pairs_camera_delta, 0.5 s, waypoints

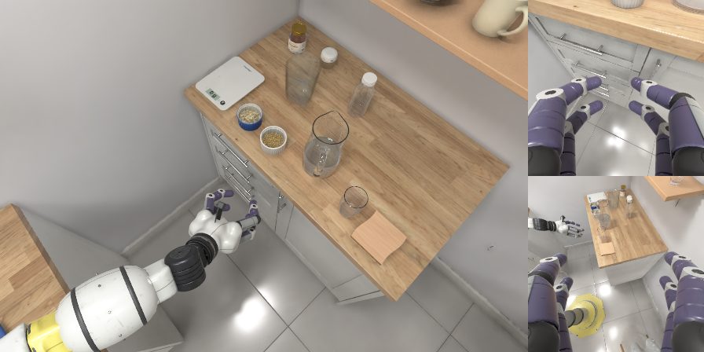R 589 255 393, -35 -31 88, 89 -42 20, 202, tips 29 -117 235, 29 116 235, -29 116 235, -29 -116 235. L -87 104 1064, 31 -36 88, 91 37 -17, 61, tips 29 43 234, 29 -43 235, -29 -43 234, -29 43 235. Camera 1842, 0 -42 -91

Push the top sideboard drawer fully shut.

done
